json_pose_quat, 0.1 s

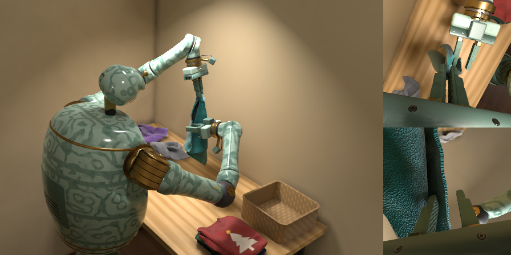R 495 62 312, -19 95 -25, -98 -19 0, 30. L 542 77 450, 7 -28 -96, -98 -20 -1, 6. Base. Camera -548 -1109 1041, 60 68 -42, 76 -64 6
{"right": {"position": [0.495, 0.062, 0.312], "rotation": [0.390, -0.611, 0.501, 0.472], "gripper": 0.030}, "left": {"position": [0.542, 0.077, 0.450], "rotation": [0.087, 0.767, -0.625, 0.118], "gripper": 0.006}, "base": [0.000, 0.000, 0.000]}

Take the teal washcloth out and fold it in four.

{"right": {"position": [0.491, 0.062, 0.286]}, "left": {"position": [0.542, 0.078, 0.450], "gripper": 0.007}}
